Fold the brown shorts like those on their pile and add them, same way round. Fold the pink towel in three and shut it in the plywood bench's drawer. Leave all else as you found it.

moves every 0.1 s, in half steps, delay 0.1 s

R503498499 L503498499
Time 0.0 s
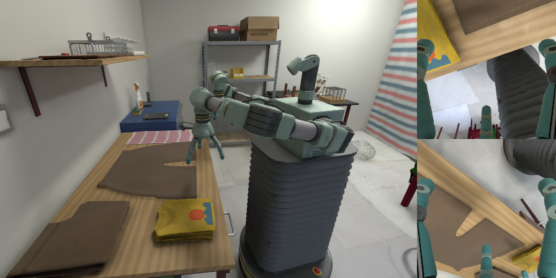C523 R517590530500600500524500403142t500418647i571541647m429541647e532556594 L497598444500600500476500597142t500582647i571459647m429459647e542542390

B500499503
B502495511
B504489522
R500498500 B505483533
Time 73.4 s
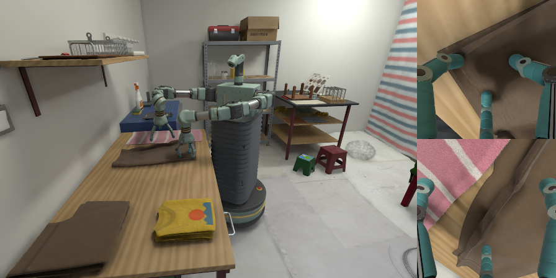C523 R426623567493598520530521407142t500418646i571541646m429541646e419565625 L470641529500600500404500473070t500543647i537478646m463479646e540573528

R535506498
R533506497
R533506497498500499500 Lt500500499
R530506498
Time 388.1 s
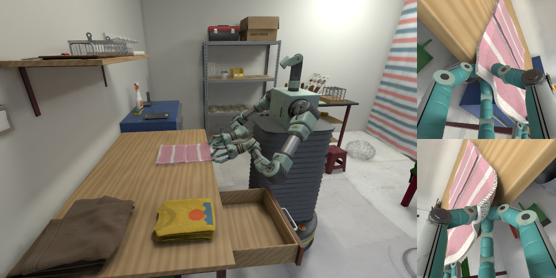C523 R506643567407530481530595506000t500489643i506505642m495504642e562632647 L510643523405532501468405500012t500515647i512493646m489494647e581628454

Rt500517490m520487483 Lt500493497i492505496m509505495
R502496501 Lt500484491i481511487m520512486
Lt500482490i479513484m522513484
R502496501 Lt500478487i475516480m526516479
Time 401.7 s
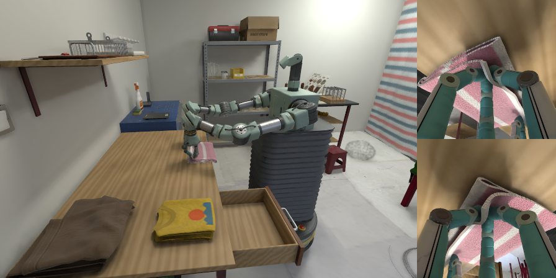C523 R475638562505599489599496510000t500490642i506505642m496505642e533591604 L480638519503599513400504491000t500511646i504495644m493497645e544592489

R497496501500502504500t500514492i481488485m518488486 L497496501498500504500t500505501i510497503m493496502
R497496501t500511495i485490489m514490490 L496496500498500504500t500505500i512497503m493496501
R497496501502500505500t500509496i487491491m512491492 L496496500498500504500t500505500i511497502
R497496501t500506498i492494495m507494495 L498496499498498504500i505498501m496498500
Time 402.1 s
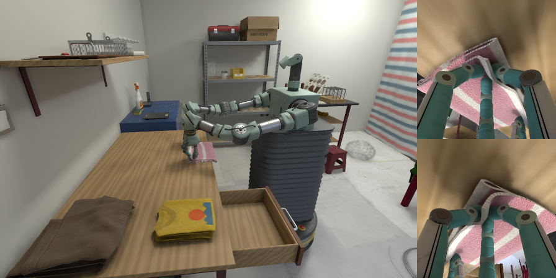C523 R474638562503599489600498509001t500489643i506505643m495505642e533591604 L478638519502599512400503491015t500516647i514492647m487492647e544592489

R497496501502500505500t500497501i503500500m496500501 L498496499497498505500t500503500i503498500m497498500
Rt500491503i511505503m487505504 L498496499t500503500m497498500
R500496500500502504500t500491503i511505504m487506504 L498496499499500506500t500504500i502498500m496498500
R502496501500500504500t500490502i514507503m486507503 Lt500504500i503498500m496498500
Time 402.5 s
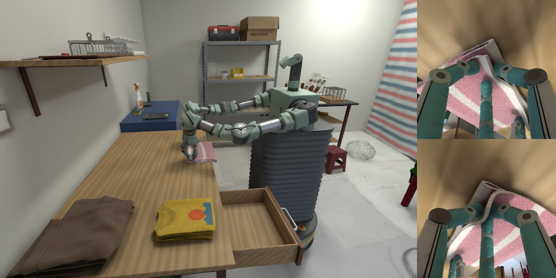C523 R473638562501599489600500510014t500483646i512507645m488507645e533591604 L477638518499599511400500490024t500520647i517490647m483490646e544592489

R501496503501500507500t500495500i506503501m494503501 L500496500499500506500t500503500i503498500
R501494503t500494500i506503500m494503500 L502496501497500505500t500505500i505497500m495497500
R502494501501502507500t500497500m497502500 L502494501497500505500t500503500i504498500m497498500
Rt500494500i506503500m495503500 L502494501497500505500t500506500i506497500m495497500
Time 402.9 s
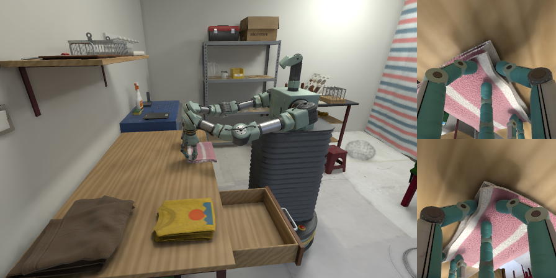C523 R472638562498599490600503509034t500475646i521512646m479512647e533592605 L477638518497599510400497491034t500526647i521488647m478487646e544593488

R504496500502500505500t500496500i504502500 L503494499497498505500t500503500i504498500
R504494500501500507500t500494500i506503500m494503500 L503494499499498506500t500506500i506497500m494497500
R504492502501500507500i504502500m496502500 L504492500498498508500t500503500i503498500m497498500
R505486503501502512500t500494500i506503500m495503500 L504486500499498511500t500506500i505497500m495497500
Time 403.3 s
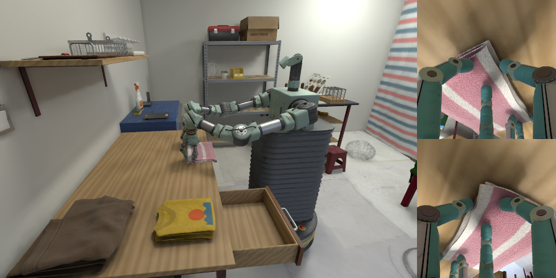C523 R472638562495599490599506509046t500468647i527515646m473515647e533593607 L476638518494599509401494490046t500531647i527485647m473484647e545594487

R508476502499502515500t500497500i504502500e503518520 L508476502497498514500t500504500m497498500
R512466504498502517500t500495500i505503500m495503500 L511466501498498517500t500506500i506497500m495497500
R512458502497502519500 L513458500497500519500t500503500i503498500m497498500e511512474
R514458503499502520500t500495500i504503500m495503500 L514458498498500521500t500505500i505497500m495497500
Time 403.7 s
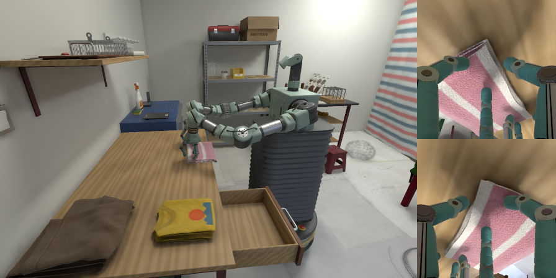C523 R472635562487599490599514508058t500463647i532518646m468518647e534596611 L477634518486599507401487489058t500537647i532482647m468482647e546595482

R517460502498502521500i503502500 L517460502498498521500i503498500
R523464503499502524500t500496500i504503500m496502500 L524462501496498525500t500505500i504498500m496498500
R532466503499502527500t500496500m497502500 L532466503498498526500i503498500m497498500
R540470505499502529500t500496500i503502500m497502500 L541470503497498528500t500503500i503498500m497498500
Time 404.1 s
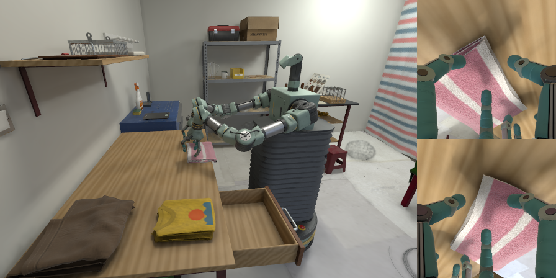C523 R474629563475596489596526507068t500458647i536521646m464521647e534598618 L479629518474596506404475489068t500542647i536479647m464479647e549597476

R547474504499502527500t500496500i503502500m497502500 L547472504497498528500t500503500i503498500m496498500
R554476505498502526500i503502500 L551474506496498525500t500503500i503498500
R556476505499502524500t500497500i504502500m497502500 L555476506496498525500t500503500i503498500m497498500
R558478506499502524500 L557478507497498523500t500503500
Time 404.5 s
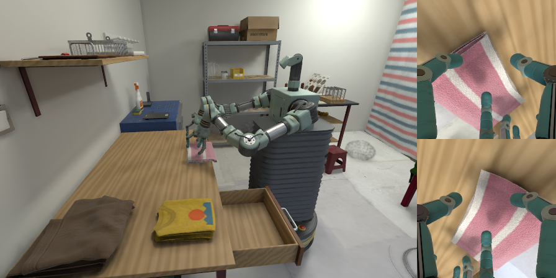C523 R481625563461591489592540505076t500454647i539523646m461523647e536601625 L485624519460592503409461488075t500546647i539477647m460477647e552600469

R555480506500502522500 L555480506498498521500t500502500i502499500
R543484504499500515500 L541484503
L526492502498500508500
hold
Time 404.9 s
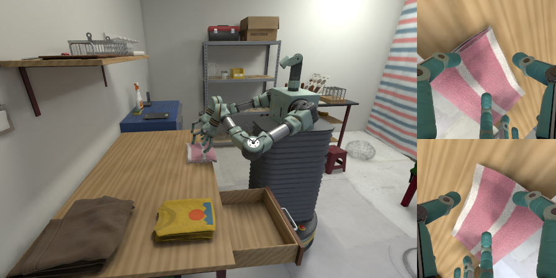C523 R488622564451586489587550505080t500452647i542524646m459524647e537602630 L492622519450587502414451488079t500548647i541476647m459476647e555601464

hold
hold
hold
hold
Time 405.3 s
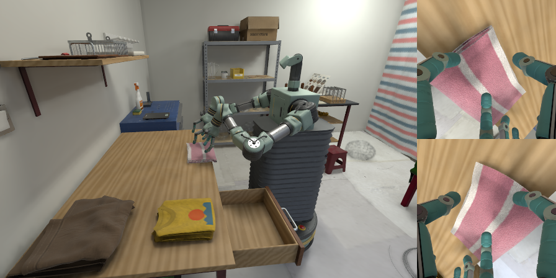C523 R489622564451586489586550505080t500452647i542524646m459524647e537602630 L493622520450586502414450489080t500548647i541476647m459476647e555601464

hold
L500496500
R500498500
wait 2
L502496501
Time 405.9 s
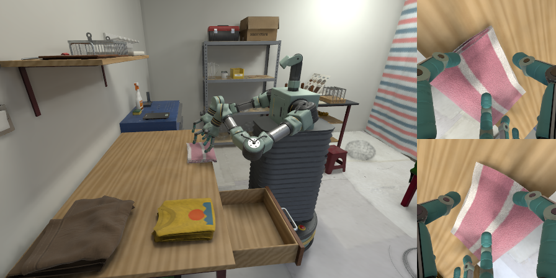C523 R488622564451586489586550505080t500452647i542524646m459524647e537602630 L493622519450586502414450488080t500548647i541476647m459476647e555601464

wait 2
R518498500502500505500e504514500 L517498507499502506500
R534498500501498512500 L532498512497502510500
R549500501501496516500 L546502515496504516500
R554502501500494518500 L552502516495504518500
